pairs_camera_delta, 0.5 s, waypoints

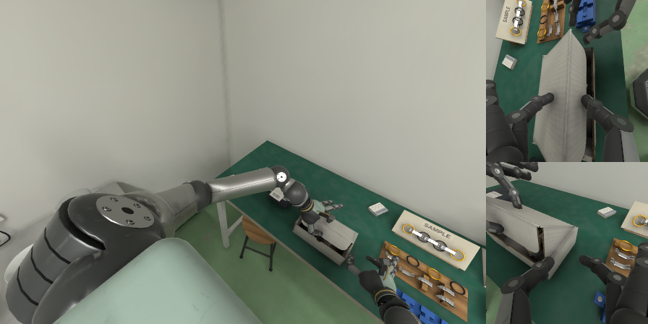R 425 348 667, 18 -19 97, 98 2 -18, 38, tips 0 -29 145, 23 103 129, 0 27 147, -23 103 129. L 321 254 736, 62 65 44, -62 75 -22, 42, tips 0 32 146, 23 -102 129, 0 -28 147, -23 -103 129. Base. Camera 1655, 0 -74 -67

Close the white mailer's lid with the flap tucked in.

R: position x=+10 y=+8 z=-15 rotation rx=+0.0 ry=-0.2 rz=+0.1 grip=-1 thumb thumb_x=+0 thumb_y=+1 thumb_z=+0 index index_x=+0 index_y=+0 index_z=+0 middle middle_x=+0 middle_y=+0 middle_z=+0 ring ring_x=+0 ring_y=+0 ring_z=+0 | L: position x=-4 y=+15 z=+8 rotation rx=+5.8 ry=+3.2 rz=-4.3 grip=-17 thumb thumb_x=+0 thumb_y=-7 thumb_z=-2 index index_x=+0 index_y=+9 index_z=+8 middle middle_x=+0 middle_y=+13 middle_z=-3 ring ring_x=+0 ring_y=+5 ring_z=+5 | base forward=+0 left=+0 turn_left=+0.0
